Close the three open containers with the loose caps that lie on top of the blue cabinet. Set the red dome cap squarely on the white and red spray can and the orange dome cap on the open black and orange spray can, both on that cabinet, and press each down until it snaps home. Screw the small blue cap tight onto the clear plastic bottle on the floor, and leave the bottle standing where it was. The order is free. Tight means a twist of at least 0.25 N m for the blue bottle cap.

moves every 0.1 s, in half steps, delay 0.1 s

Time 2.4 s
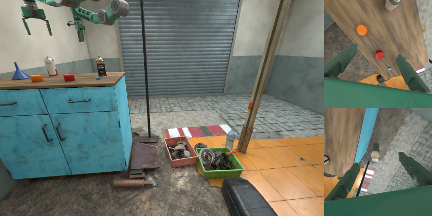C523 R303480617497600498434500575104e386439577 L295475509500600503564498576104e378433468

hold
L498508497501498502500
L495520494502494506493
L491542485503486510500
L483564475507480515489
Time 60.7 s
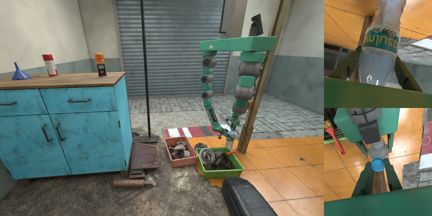C523 R695712578500600500487500599030e655607503 L698735579581558508490500599077e618612600

R498508494497540500500 L502498499
R498508494497578500500
R496508495498604501500
R496508495498612501500
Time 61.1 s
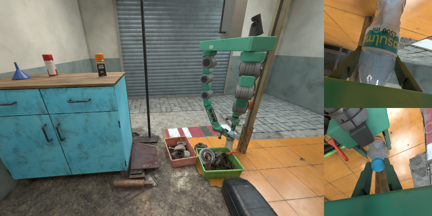C523 R695713578500600500518500598030e655607503 L698735579581558508490501599077e618612600

R498508494498612501500
R498508494498612501500
R498508494498612501500
R496508495498612501500
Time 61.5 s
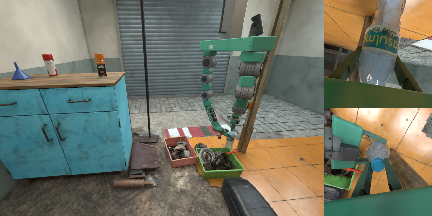C523 R695713578500600501579500561030e655607503 L698735579581558508490501599077e618612600

R496508495498612501500
R496508495498612501500
R498508494498612501500
R498508494498612501500
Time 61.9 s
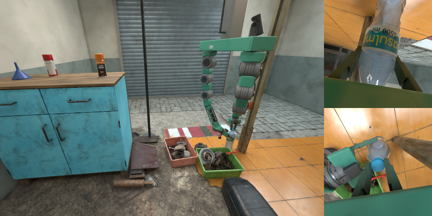C523 R695713578500600501600500493030e655608503 L698735579581558508490501599077e618612600

R499508496498606501500
R499508496498596501500
R499508496498582501500
R496508495498566501512
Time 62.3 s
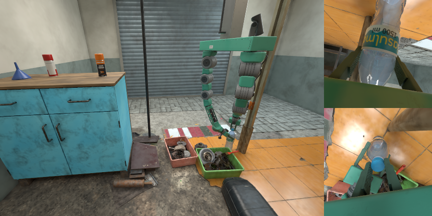C523 R695713578500600501574501433030e655608503 L698735579581558508490501599077e618612600

R496508495497542500500
hold
hold
hold
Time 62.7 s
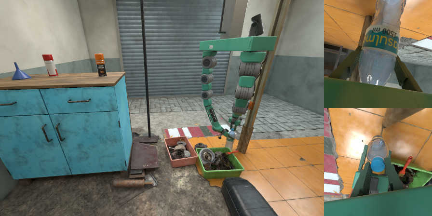C523 R695714578500600499556500417036e655608503 L698734578581558508490500599077e618612600

hold
R501498502500494500500
R502494503500460500500
R504492505501422502500
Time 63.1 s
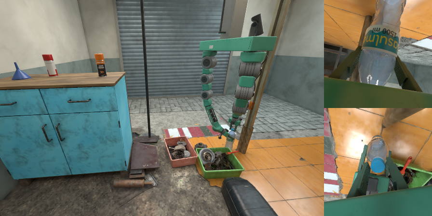C523 R695714578500600499558500419042e655608503 L698734579581558508490500599077e618612600

R502494503501398502500
R501498502500392500500
R498500501500390500500
R498500501500394500500
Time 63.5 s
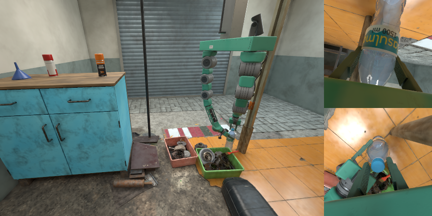C523 R695713578500600500596500471042e656608503 L698735579581558508490500599077e618612600

R500500500500428500500
hold
hold
R499502498
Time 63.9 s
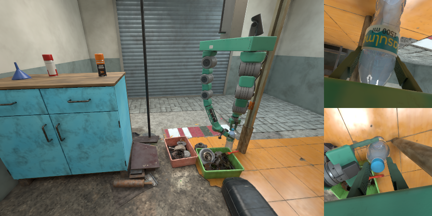C523 R695713578500600500599500511042e656607504 L698735579581558508490500599077e618612600

hold
R497500500500478500500
R500500500500440500500
R500500500500406500500
R500500500500394500500
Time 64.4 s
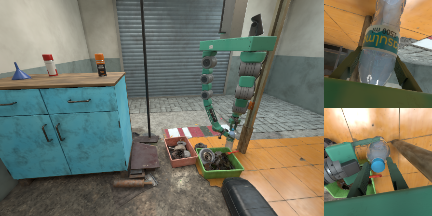C523 R695713578500600500596500527042e656607504 L698735579581558508490500599077e618612600

R500500500500390500500
R500500500500388500500
R500500500500392500500
R500500500501400502500
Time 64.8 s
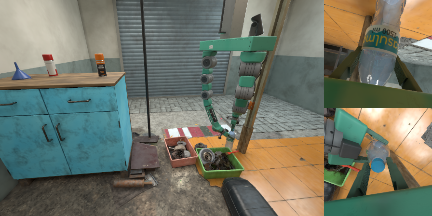C523 R695713578500600500555500583042e656607504 L698735579581558508490500599077e618612600

R500500500500412500500
R500500500500426500500
R500500500500448500481
R500500500500472500500
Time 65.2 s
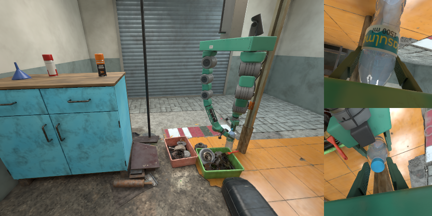C523 R695713578500600500499500600042e656607504 L698735579581558508490500599077e618612600

hold
hold
hold
hold
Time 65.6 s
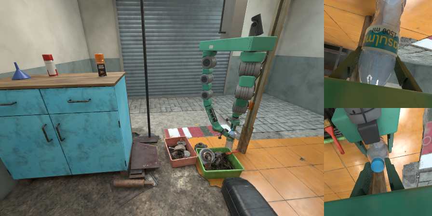C523 R695713578500600500486500599031e656607504 L698735579581558508490500599077e618612600

hold
L500500500
R500500500500522500490
R498504497500560500500
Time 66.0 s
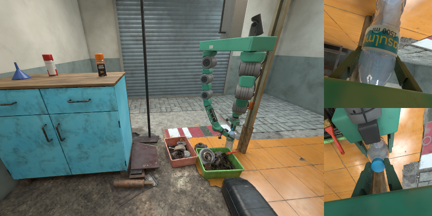C523 R695713578500600500486500599030e656607504 L698735579581558508490500599077e618612600

R498506497500592500500
R498506497500606500500
R499506496500608500500
R499504496500608500500
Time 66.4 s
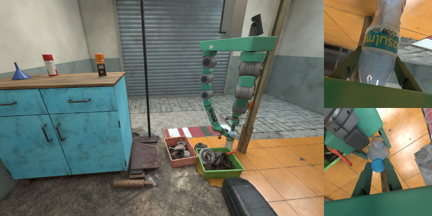C523 R695713578500600500535500594030e655607503 L698735579581558508490500600077e618612600

R499506496498610501500
R499506496498610501500
R499506498498608501500
R498504497500608500500
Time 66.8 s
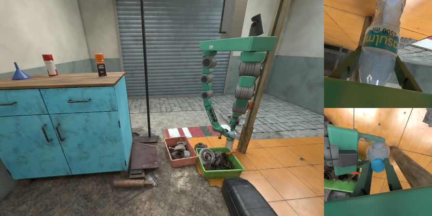C523 R695713578500600500588500547030e655608503 L698735579581558508490500599077e618612600

R499504496498604501500
R499506496498598501500
R499506496498590501500
R500504497499578498500
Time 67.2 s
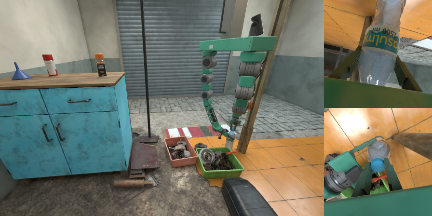C523 R695714578500600501598501481030e655608503 L698735578581558507491500600077e618612600

R499504496497556500500
R499504496497530500500
R498504497498514501500
hold
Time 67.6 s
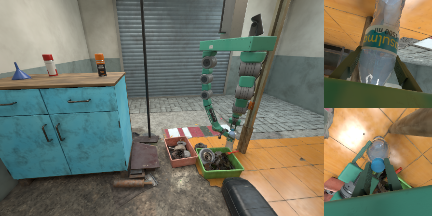C523 R695714578500600500585500448030e655608503 L698735578581558506493500600077e617612601

hold
R498504497500506500520 L502500503500494500524
hold
hold
hold
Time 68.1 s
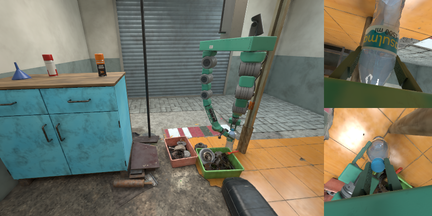C523 R695714578501600500585500447032e655608503 L698735578581558506492501600077e617612601

hold
L498500501
hold
hold
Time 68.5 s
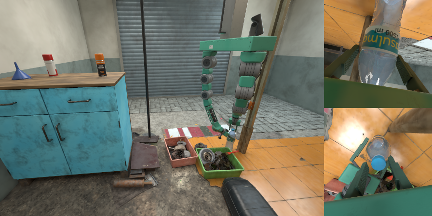C523 R695714578500600500584500445050e655608503 L698735579581558508490501600100e618612601

R500492500
R500480500
R502458499 L496496498
R499438496503500500500 L483490498
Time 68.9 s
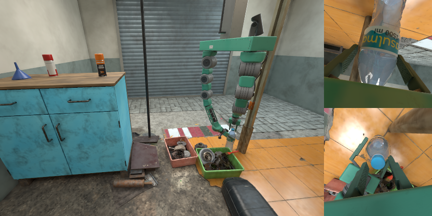C523 R695712578500600500584500445050e655608502 L698735579581558508490500600101e618612601

R494418489509500495500 L468480497
R486408478518500491500 L449468496
R478404469526500485500 L437452493
R478408461531500484500 L430440491
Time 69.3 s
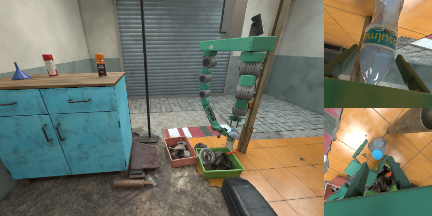C523 R694698576503600506584501445050e649608492 L693731578581558508490500600101e611611607

R482422466529500485500 L433428491
R490442477521500489500 L437420493
R497464490512500493500 L446428496
L462448499
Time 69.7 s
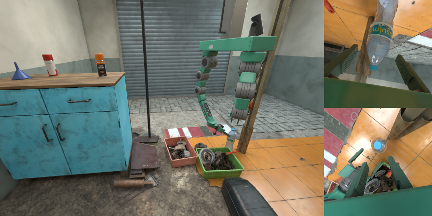C523 R690683569513596524584502446050e639604473 L680718576581558508490501600101e605607625

L480470500
hold
hold
L500500497
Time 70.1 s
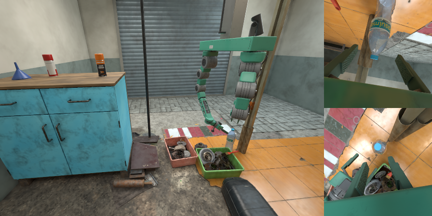C523 R691681570514596526584503446050e638604471 L674711577581558508490500600101e608604633

hold
hold
hold
hold
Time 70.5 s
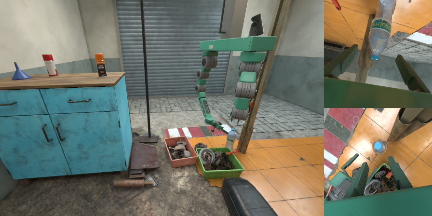C523 R690681569514596526584503446050e638604471 L674711576581558508490500600101e608604633

R499500498
hold
hold
hold
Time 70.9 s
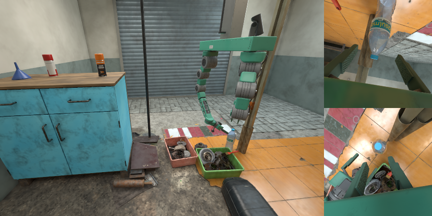C523 R690681569514596526584503446050e638604471 L674711576581558508490500600101e608604633

hold
hold
hold
hold
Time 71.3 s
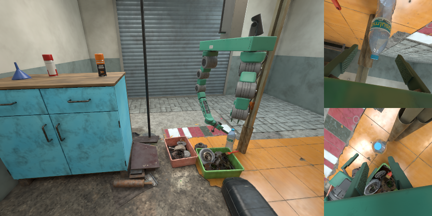C523 R690681569514596526584503446050e638604470 L675711576581558508490500600101e608604633

hold
hold
hold
hold
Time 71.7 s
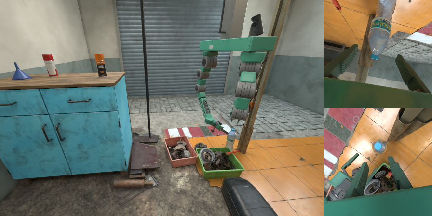C523 R690681569514596526584503446050e638604470 L675711576581558508490500600101e608604633

hold
hold
hold
hold
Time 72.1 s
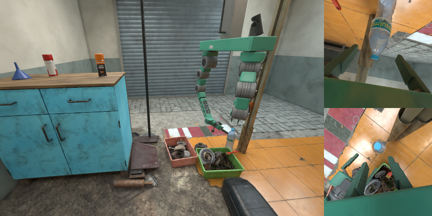C523 R690681569514596526584503446050e638604470 L675711576581558508490500600101e608604633

done
